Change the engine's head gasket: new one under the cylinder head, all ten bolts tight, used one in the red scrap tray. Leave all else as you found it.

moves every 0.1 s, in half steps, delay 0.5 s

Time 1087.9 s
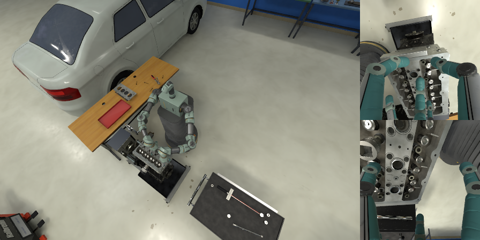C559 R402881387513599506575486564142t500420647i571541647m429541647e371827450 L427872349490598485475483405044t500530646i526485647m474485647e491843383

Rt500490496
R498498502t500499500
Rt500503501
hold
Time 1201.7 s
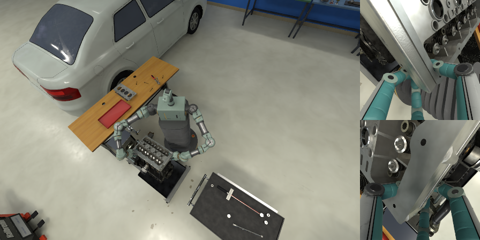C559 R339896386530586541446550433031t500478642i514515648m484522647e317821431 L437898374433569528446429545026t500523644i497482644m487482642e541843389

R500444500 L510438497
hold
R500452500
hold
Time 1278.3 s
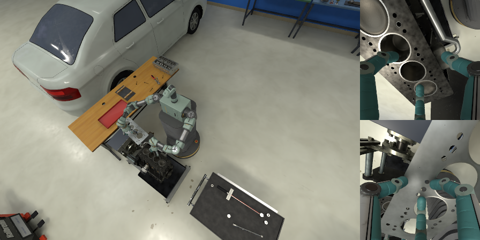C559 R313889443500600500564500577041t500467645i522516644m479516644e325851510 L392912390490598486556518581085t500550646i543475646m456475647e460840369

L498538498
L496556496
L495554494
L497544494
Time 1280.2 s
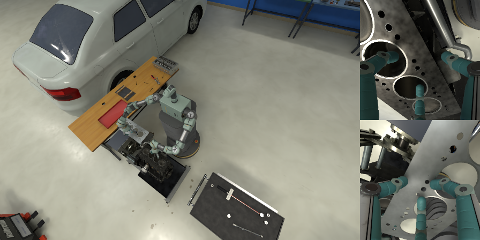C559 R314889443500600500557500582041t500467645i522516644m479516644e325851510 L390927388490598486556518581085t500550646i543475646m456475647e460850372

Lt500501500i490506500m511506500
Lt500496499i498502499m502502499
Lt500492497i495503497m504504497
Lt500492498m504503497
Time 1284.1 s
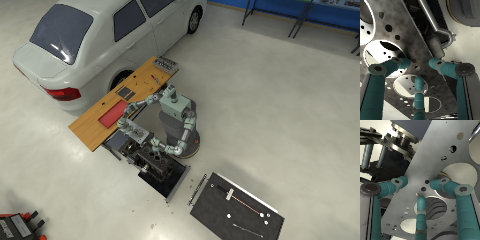C559 R315889441500600500557500582041t500467645i522516644m479516644e325851509 L401904386491599487556516581038t500527646i523485646m478485646e467834364

R589506408494500505500e532524406 L617478427504500496500
R591506410492500505500 L617478427504500498500
R591508410492500503500 L617478427506500497500
R591506410492500503500 L617478429506500495500
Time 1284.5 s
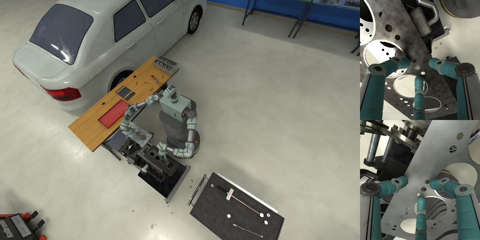C559 R325890431498600497557503582041t500467645i522516644m479516644e326853502 L420900374493599490557512581038t500527646i523485646m478485646e488831359

R589506410492500503500 L615478430
R589506410492502503500e560518403 L615478430504498496500
R587508410494502505500e568520404 L615478428504498496500
R587508410494500505500e577520406 L615478430506498495500
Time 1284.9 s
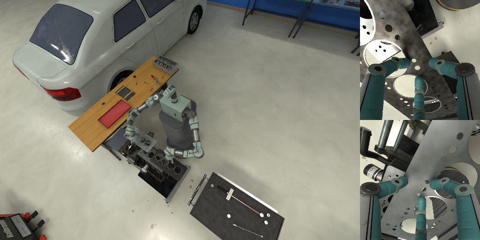C559 R340892415495600494557508582041t500467645i522516644m479516644e330856486 L440897361495600493557509582038t500527646i523485646m478485646e510828358

R587506410492500505500e581516409 L615478430504500496500
R589506412492500503500e586514415 L608478434504500496500
R589506412492500503500e592512418 L576482456
R582510417492500503500
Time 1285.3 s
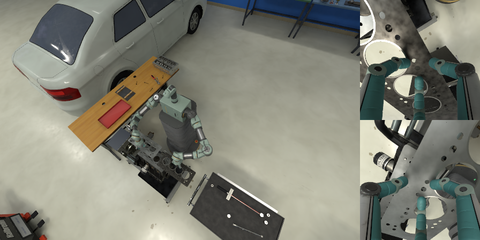C559 R357894397493599490557513581041t500467645i522516644m479516644e341859466 L463894346498600497557504582038t500527646i523485646m478485646e533825364

R554526438494500503500
R523546465
R497562488 L496496504
R489566495
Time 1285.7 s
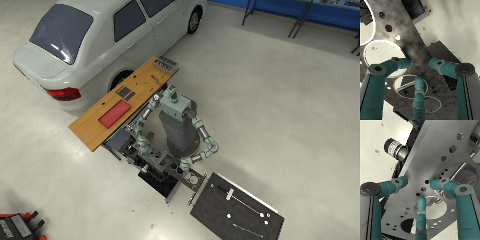C559 R370896382490599487557516581041t500467645i522516644m479516644e351861455 L480891335500600500557500582038t500527646i523485646m478485646e542823368

R491566495
R493562493
R495542494
hold
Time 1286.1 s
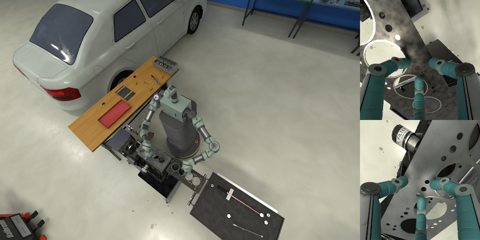C559 R379903371489598484557519580041t500467645i522516644m479516644e365865445 L483891334500600500557500582038t500527646i523485646m478485646e544823369

R498502502
hold
hold
hold
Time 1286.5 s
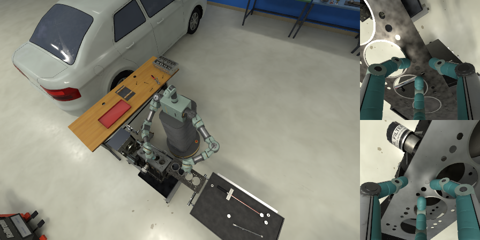C559 R378913370489598484557519580041t500467645i522516644m479516644e368869447 L483891334500600500557500582038t500527646i523485646m478485646e544823369

R500494504
L498494502
L496494504
hold
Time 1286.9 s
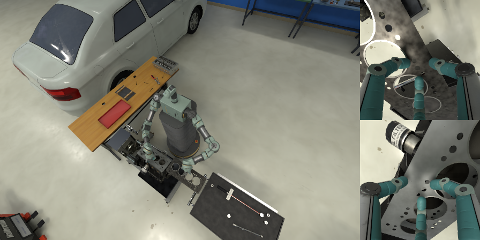C559 R377915369489598484557520580041t500467645i522516644m479516644e368870447 L483891334500600500557500582038t500527646i523485646m478485646e544823369

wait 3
R498504504
R496514504
R494520505
R494518503500500502500
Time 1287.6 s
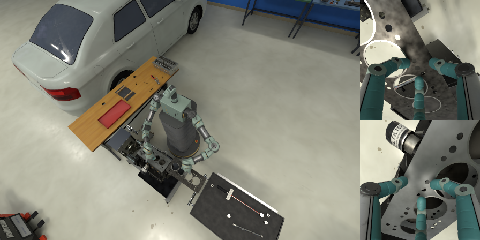C559 R377915369489598484557520580041t500467645i522516644m479516644e368870447 L482891334500600500557500582038t500527646i523485646m478485646e544823369

R496512502
R500508502
R500506502
R500506502
R498504502
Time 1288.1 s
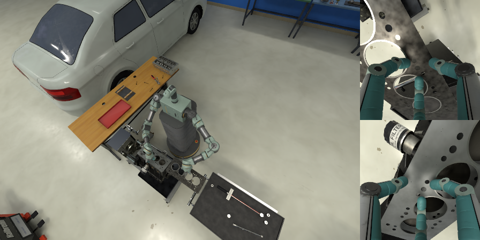C559 R377918369489598484557520580041t500467645i522516644m479516644e369871447 L482891334500600500557500582038t500527646i523485646m478485646e544823369

R498504502
R498504502
hold
R500500504
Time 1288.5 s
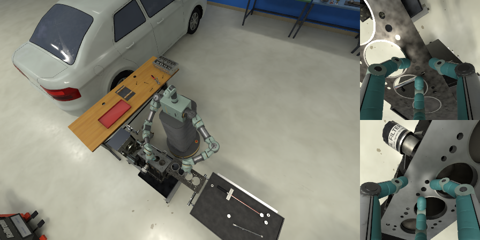C559 R377920369488598484556520580041t500467645i522516644m479516644e369871447 L482891334500600500557500582038t500527646i523485646m478485646e544823369

hold
hold
hold
Ri490490495
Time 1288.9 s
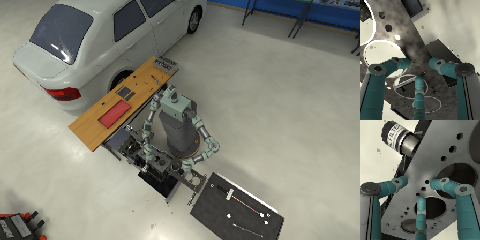C559 R376922369488598484556520580041t500467645i522516644m479516644e370872447 L482891334500600500557500582038t500527646i523485646m478485646e544823369

R500498504500500500500t500505498i497495498m502495498
Rt500491501i512503502m487504502
Rt500482501i523510502m477510502
Rt500480501i525511502m475512502
R498500502t500483500i518509501m481510501
Rt500495500i507503500m493504500 L498496502
Ri501501500m499500500
R500494504t500503500i499500500
R503482506
